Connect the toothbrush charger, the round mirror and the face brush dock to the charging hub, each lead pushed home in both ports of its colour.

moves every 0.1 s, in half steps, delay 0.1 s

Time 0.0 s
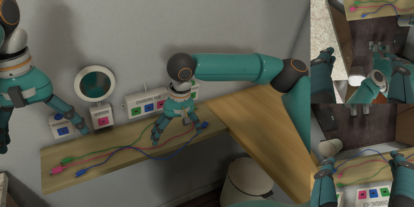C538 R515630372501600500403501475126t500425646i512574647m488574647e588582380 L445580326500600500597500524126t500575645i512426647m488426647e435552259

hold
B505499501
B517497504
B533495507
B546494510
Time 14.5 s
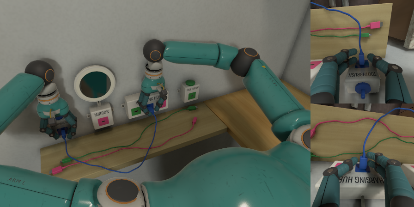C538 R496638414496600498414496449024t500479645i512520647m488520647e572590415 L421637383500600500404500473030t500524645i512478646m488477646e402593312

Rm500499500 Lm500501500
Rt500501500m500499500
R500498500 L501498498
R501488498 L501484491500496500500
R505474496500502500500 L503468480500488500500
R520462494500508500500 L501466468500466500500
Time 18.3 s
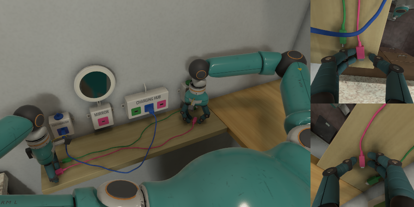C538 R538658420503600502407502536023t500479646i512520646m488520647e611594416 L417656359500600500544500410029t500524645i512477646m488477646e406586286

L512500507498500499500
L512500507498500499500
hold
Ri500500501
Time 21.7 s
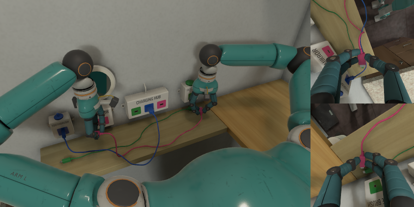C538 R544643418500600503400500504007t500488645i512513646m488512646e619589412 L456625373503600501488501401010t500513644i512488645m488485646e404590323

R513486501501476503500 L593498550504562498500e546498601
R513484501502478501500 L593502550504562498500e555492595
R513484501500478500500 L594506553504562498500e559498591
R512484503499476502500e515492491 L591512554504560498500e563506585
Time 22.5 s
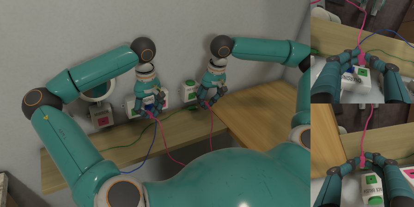C538 R549636419495600503405497469007t500488645i512513646m488512646e626587409 L496627397506600501414506449010t500513644i512488645m488485646e429590363

R513478506501478503500 L560544570504540498500
R507480507499484502500 L534542559501524498500
R503482507 L510532541
L498516522503502499500
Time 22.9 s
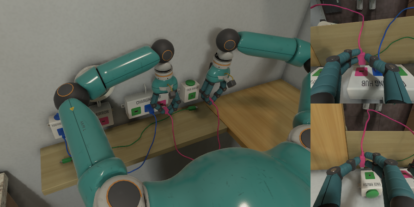C538 R552631420494600502411495455007t500488645i512513646m488512646e628586407 L509635411507600501403507476010t500513644i512488645m488485646e442595374

L499506506503500499500
hold
R500500500
hold
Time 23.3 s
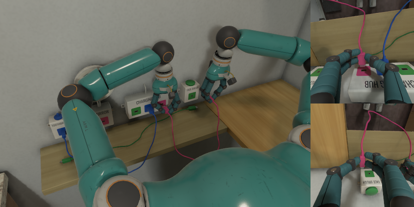C538 R552630420494600502411496455007t500488645i512513646m488512646e628586407 L509638413507600502403507477010t500513644i512488645m488485646e443596375

hold
hold
Ri500485494 L498498503
L495498509500498500500
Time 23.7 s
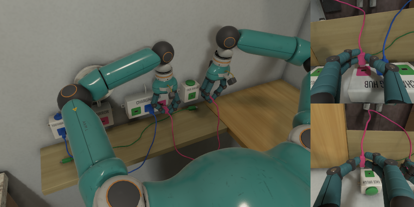C538 R552630420494600502411496455007t500488645i512513646m488512646e628586407 L509637413507600502403507477010t500513644i512488645m488485646e443596375

L494498510
L494498510
L494498510
L496500510
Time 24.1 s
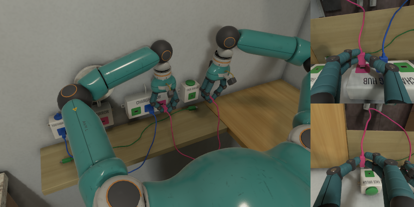C538 R552630420494600502411496455007t500488645i512513646m488512646e628586407 L508637415507600502403507476010t500513644i512488645m488485646e443596375

L496500510
L495500511
L493500515
L492500516
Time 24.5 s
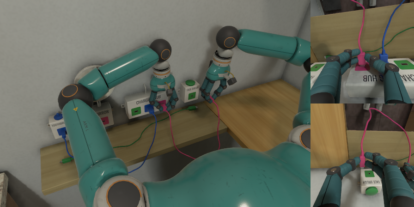C538 R552630420494600502411496455007t500488645i512513646m488512646e628586407 L507637417507600501403507476010t500513644i512488645m488485646e443596375

L491500518
L490502520504498500500
L488502523
L489502521
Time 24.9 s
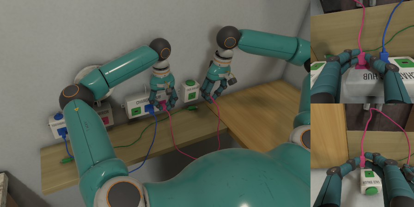C538 R552630420494600503411496455007t500488645i512513646m488512646e628586407 L506637419507600502403508477010t500513644i512487645m488484646e444597375

L491500523503498502500
Rt500515494i500485493
hold
L490500520504496500500
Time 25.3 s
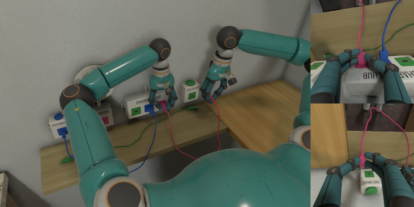C538 R552630420494600503411496455008t500488645i512513646m488512646e628586407 L506637419507600501403507477010t500513644i512487645m488485646e444597375

hold
hold
L493500515503496499500
L496500510
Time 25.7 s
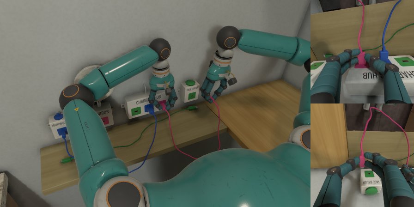C538 R552630420494600503411496455008t500487645i512512646m488512646e628586407 L506637419507600502403507477010t500513644i512487645m488485646e444596375

L498500503500498500500
L501500498498498499500
L501500498
L501500498
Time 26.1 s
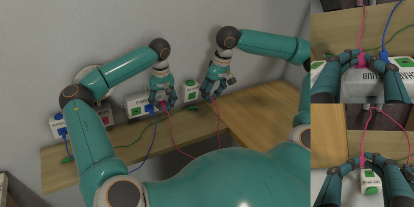C538 R552630421494600502411496455008t500487645i512512646m488512646e628586407 L506637418508600501403508476010t500513644i512488645m488484646e443597375

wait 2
Lt500481491i500514494m500517493
Lt500493497i500504498m500508497
Lt500506501i500494501m500497500
Lt500510501i500490501m500493500
Lt500511501i500489501m500493500
Lt500508501i500491501
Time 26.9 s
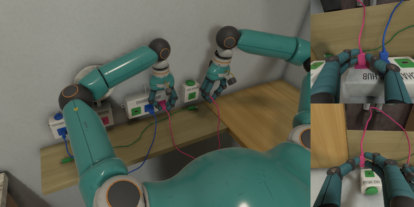C538 R552630420494600502411496455008t500487645i512512646m488512646e628586407 L507637418507600501403508476017t500517644i512484646m488482646e443597375

Lt500503501i500497501
Lm500500501
Lt500499500i500501500m500501500
Lm500501500
L497492493
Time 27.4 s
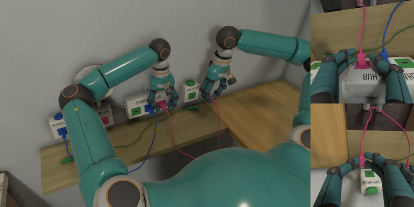C538 R552630420494600502411496455008t500487645i512512646m488512646e628586407 L507637418507600502403508476030t500524646i512477647m488477647e443597375

L495478485
R491496495 L481466470500498500500e477476484
R474490489 L459460452499496502500e455472466
R447484479 L439462439499496502500
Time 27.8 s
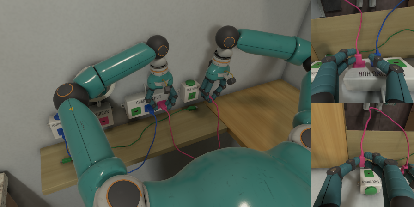C538 R551629420494600502411495455008t500487645i512512646m488512646e628585407 L504632413507600502404507475029t500524645i512477647m488478647e441594373

R418484469 L430474434498496503500
R401484463e410478524 L427480436498494503500
R399490462 L424488437498494503500
R399494462 L425492435499494502500
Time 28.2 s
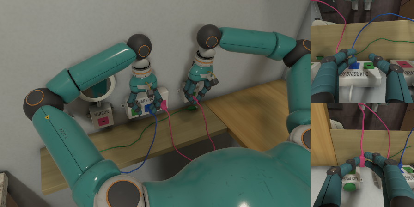C538 R533626413494600503411496455008t500487645i512512646m488512646e613583412 L489626399505600502404505471029t500524645i512477647m488478647e427591362

R399500462 L424496437498494503500
R398504463e401490500 L423496441498494503500
R398506463e398492494 L422500440
R398508463t500516492i500487494e400494488 L420504439498496503500
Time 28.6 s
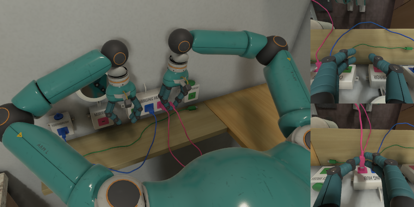C538 R511627405494600503411496455008t500487645i512512646m488512646e590580414 L472625386503600501406503467029t500524645i512477647m488478647e414591346

R399510466e401498481 L421506442498494503500
R399512466e403502475 L421508445
R398516468e404506469 L421512445499496502500
R398516470t500517492i500485494m500486494e404508462 L420516446499496502500
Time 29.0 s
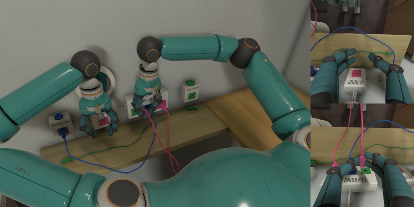C538 R489629398494600503411496455008t500487645i512513646m488512646e568580410 L454627373501600501407502464029t500524645i512477647m488478647e405591325

R400522471e405514456 L418520450
R401526474t500519491i500484493m500484493e407520450 L429520459499498502500
R400532479t500522489i500482492m500482492e409524442 L448518470
R415534490t500523488i500481491m500481491 L467514485
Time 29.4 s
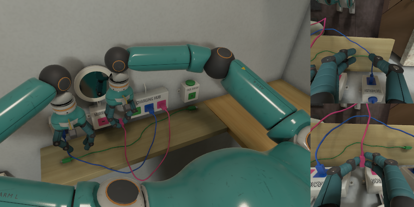C538 R467634392494600503411496455007t500487645i512513646m488512646e547583400 L439631363500600500407500462029t500524645i512477647m488478647e403588301

R442534502 L485506493
R471524508
R490512505t500520490i500482492m500483492 L502500501
Rt500515493i500486494m500487494
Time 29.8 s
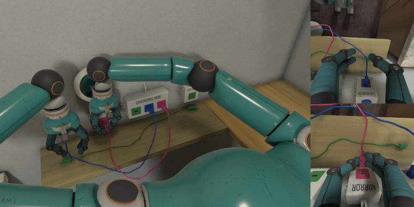C538 R456640392494600503411496455007t500488645i512513646m488512646e534588391 L436633362500600500407500462029t500524645i512477647m488478647e403588296

R500500500
hold
R499498502t500516493
R497498505
R495498509501498498500
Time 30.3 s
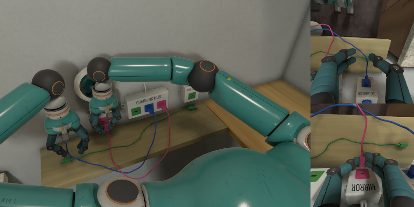C538 R456640392494600503411496455007t500487645i512513646m488512646e534588391 L436633362500600500407500462029t500524645i512477647m488478647e403588296

R495498509
R495498509501500498500
R496496510501500498500
R496498510
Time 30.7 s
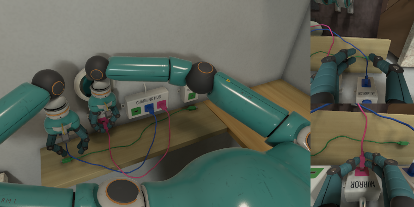C538 R455640394495600504411497454008t500487645i512513646m488512646e532589389 L436633362500600500407500462029t500524645i512477647m488478647e403588296

R495500509503500499500
R495502509
R496500510503500502500
R497500512503500502500t500517492i500485494m500486494
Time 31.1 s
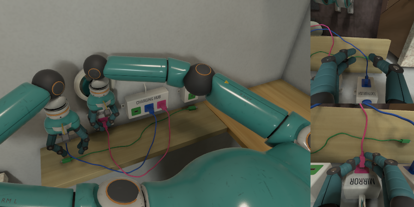C538 R454639395495600505411498454008t500487645i512513646m488512646e531589387 L436633362500600500407500462029t500524645i512477647m488478647e403588296

R496502514t500520490i500483492m500484493
R494502517503500502500t500522489i500481492m500482492
R493502519t500523488i500481491m500482491
R494502522503502502500
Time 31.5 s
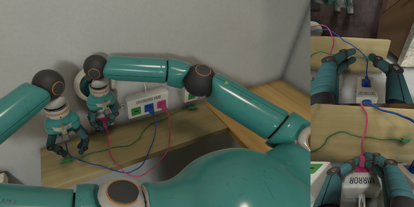C538 R453639396495600506412498453007t500487645i512513646m488511646e531589387 L436632361500600500407500462029t500524645i512477647m488478647e403588296

R491502525504502500500i500480491
R492502521
Rt500524487i500482492m500482492
hold
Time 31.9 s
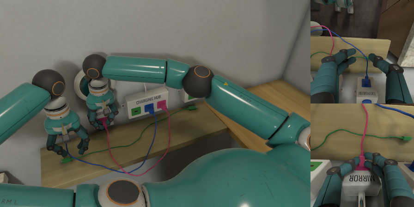C538 R453639397495600507412499453007t500487645i512512646m488511646e529589386 L436632361500600500407500462029t500524645i512477647m488478647e403588296

hold
R496504514
R499504509501502503500
R501504503
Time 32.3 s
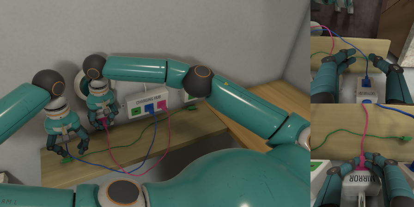C538 R453639397495600507411499454007t500487645i512513646m488511646e530589386 L436632361500600500407500462029t500524645i512477647m488478647e403588296

R501504498
R501502498498500499500
R501502498498500499500
Rt500521489i500484493m500483492
